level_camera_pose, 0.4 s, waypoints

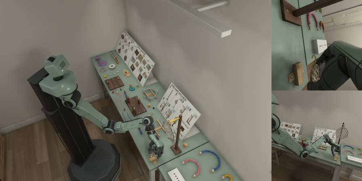R 43 1444 764, -32 80 -51, 82 -3 -57, 32, tips 19 20 148, 20 91 150, 8 53 83, -14 50 73. Base. Camera 1519, -5 70 71, 100 7 0
R511861441468580449582497443032t500500500i500500500m500500500r500500500 B500500500

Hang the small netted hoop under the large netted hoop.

R513850440503591460579473444018t500504500i500496499m500500501r500500501
